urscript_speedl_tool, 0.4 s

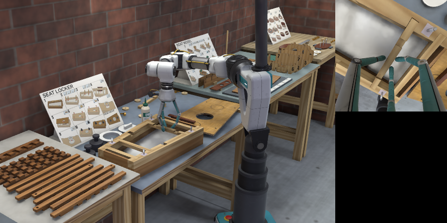R 6 883 1975, 0 100 -4, 59 3 81, 32, tips 0 -26 200, 16 12 198, -18 12 199. Base. Camera 971, 0 37 93, 100 -1 0

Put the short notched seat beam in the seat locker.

speedl(in_tool([0.000, 0.000, -0.002, 0.00, 0.00, 0.00]), a=5)
rq_move(198)
set_thumb([0.000, 0.000, 0.000])
set_index([0.008, 0.000, 0.002])
set_middle([-0.004, 0.001, 0.003])
set_base([0.000, 0.000, 0.000])
